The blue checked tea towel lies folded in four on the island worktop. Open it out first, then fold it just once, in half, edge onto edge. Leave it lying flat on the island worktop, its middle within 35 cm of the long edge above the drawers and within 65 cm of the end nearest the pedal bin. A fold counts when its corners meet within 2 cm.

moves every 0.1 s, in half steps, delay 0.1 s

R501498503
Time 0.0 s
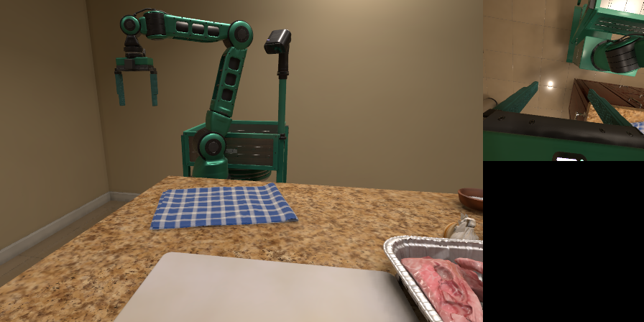C515 R403519539499600500598501478128e501451572

R507500494
R516500483499504497500
R531498465497508497500
R545498447497510497500
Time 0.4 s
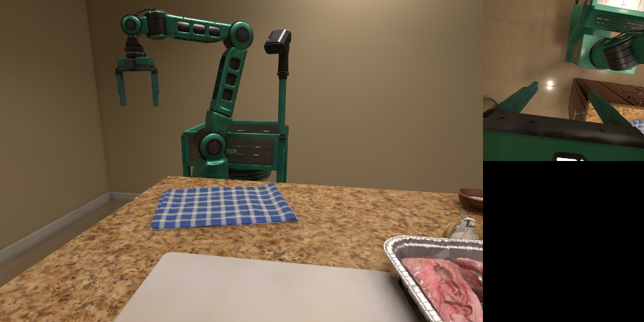C515 R406519534501600499597499475128e501451576

R555500432498512495500
R562502421497514492500e442496552
R565500418495514491500e433494542
R570500418495514491500e425492532
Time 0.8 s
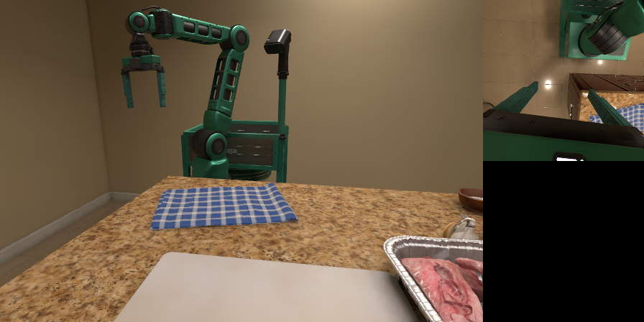C515 R419519517505600498594495466128e495452588

R570502418495516491500e415490518
R568502417495516491500e415486498
R567500415493514491500e414484483
R569500414493514491500
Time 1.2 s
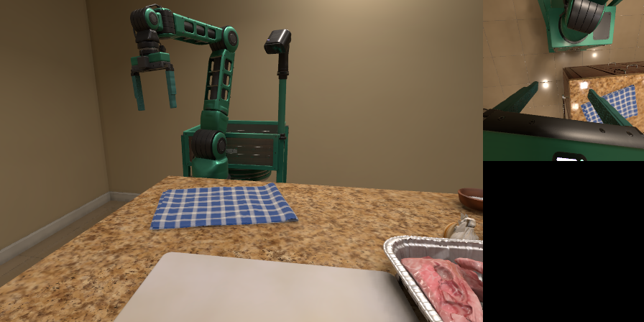C515 R433520499509599494589489456128e482451593

R569500415493514491500
R569502414495514491500
R569502414495516491500
R569502414495516491500
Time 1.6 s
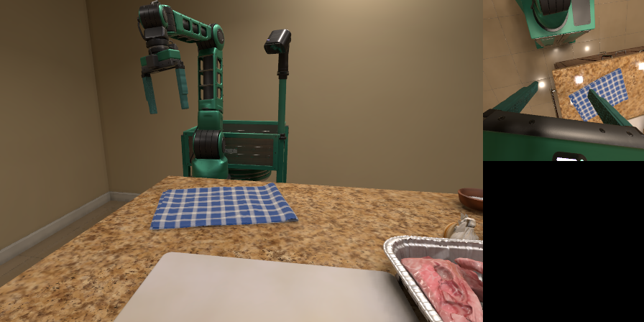C515 R448520480513599490583484446128e469449588

R569500415492514493500
R569502414494514493500
R569500414495514491500
R568502411495516491500
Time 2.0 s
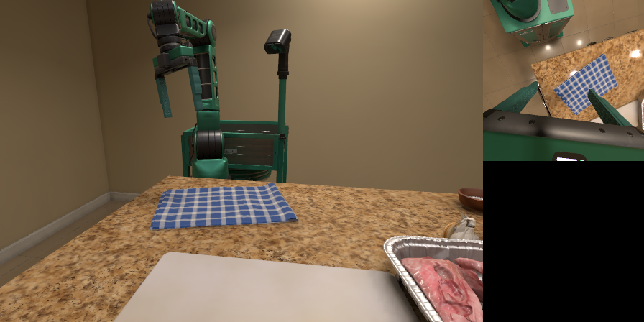C515 R463521462517598486576478438128e463447575

R566500417492516493500
R569502415494514493500
R569502415495514491500
R568502417495514491500
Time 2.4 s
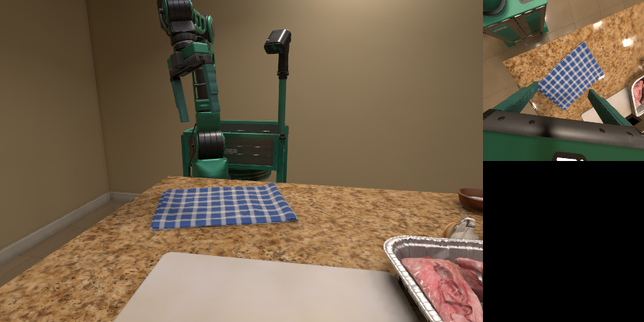C515 R477521443520596481567473431128e465446561

R565500418495514491500
R560500425494514493500
R548500440494512493500
R535500460495508496500
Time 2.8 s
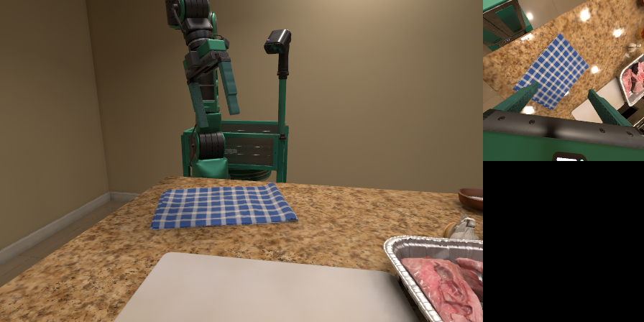C515 R489521427522594476558467426128e469446547

R520500478
R509498493
hold
hold
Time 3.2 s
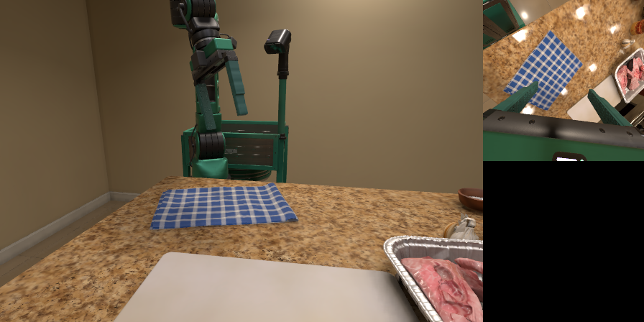C515 R492521423523594475557466425128e470446544

hold
hold
R502498505
R504496506
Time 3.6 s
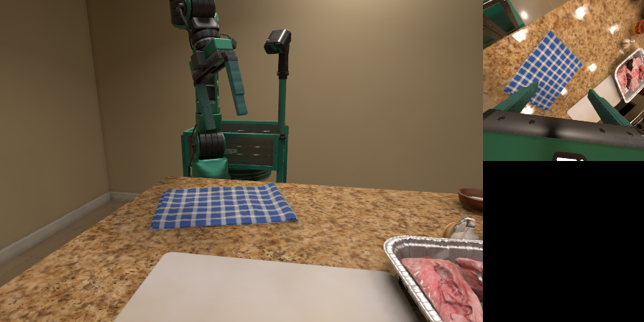C515 R492521424523594475557466425128e470446545

hold
hold
hold
R504508501504510501500
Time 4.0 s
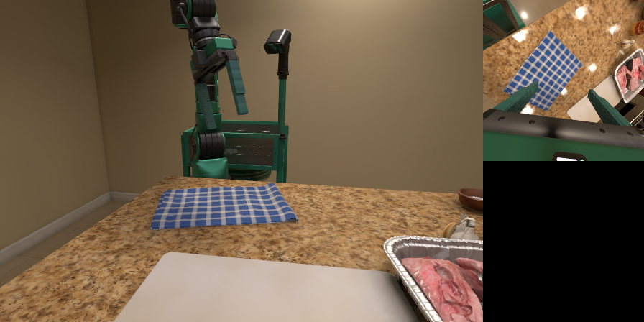C515 R492521424523594475557466425128e470446545

R506518500508520501500
R512532496512532503500
R513542494515544506500
R518552492520554508500
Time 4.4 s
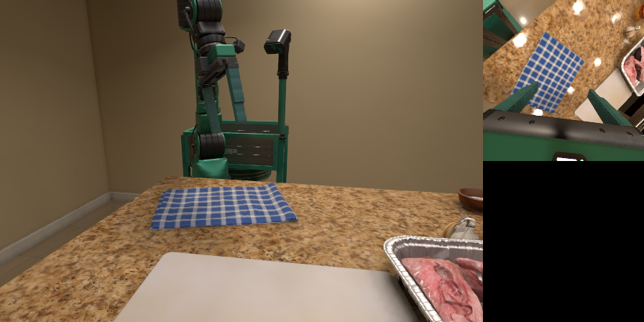C515 R494528423516596479539474411128e472447541

R516554491523558507500
R517558490523560507500
R519558490520560508500
R518566492519560507500
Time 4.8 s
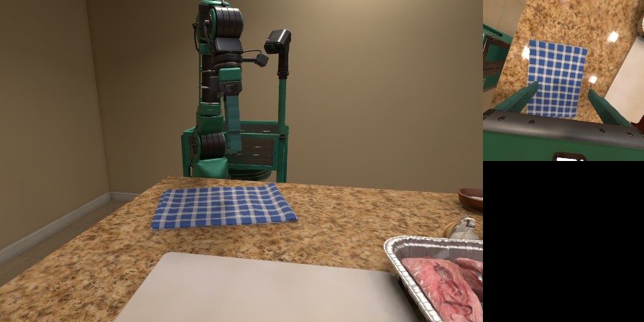C515 R498540420504600492497492400128e479450529

R515572495516560504500
R508574497510556502500
R505572498506550502500
R502554501502534501500
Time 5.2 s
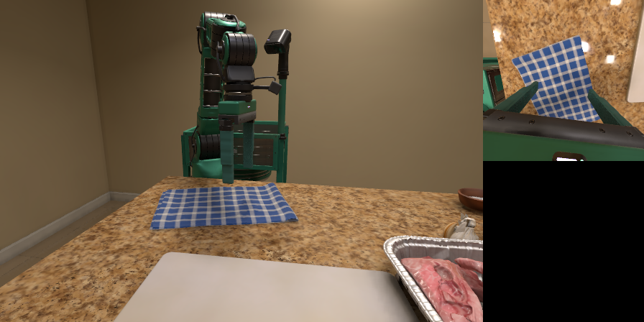C515 R500556419500600500456500410128e482454518

R501536503500522500500
R500518504
hold
hold
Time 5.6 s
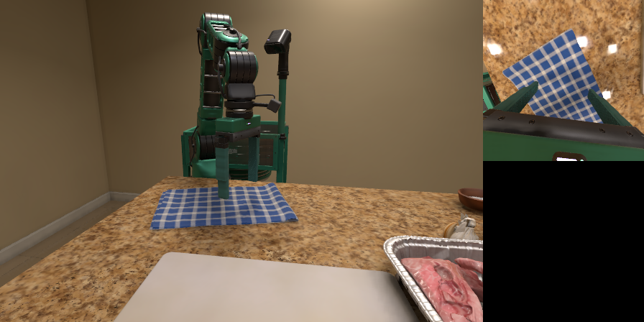C515 R500562419500600500448500415128e482454516

hold
R501510503
R501524503
R502536501
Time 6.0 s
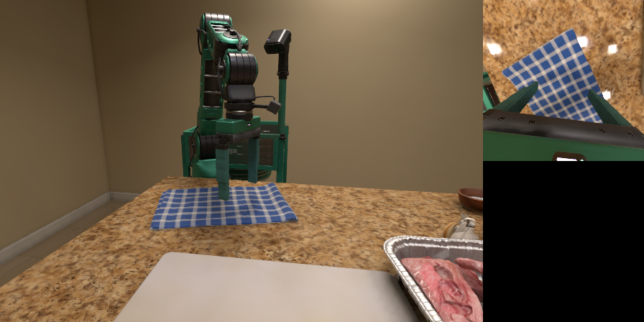C515 R500565419500600500448500415128e483455516

R501538503
R499532502
R499520502
R501514503
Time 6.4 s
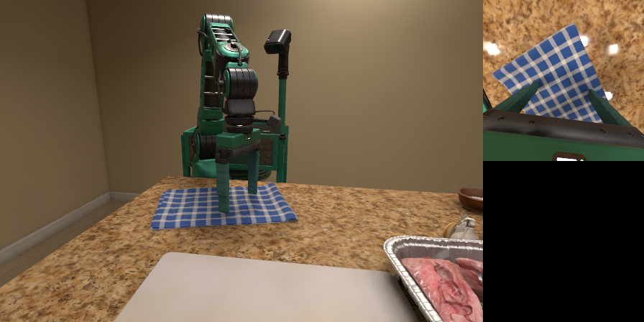C515 R500571419500600500448500415128e483456513

R501512503e511516468
R501506503
hold
hold
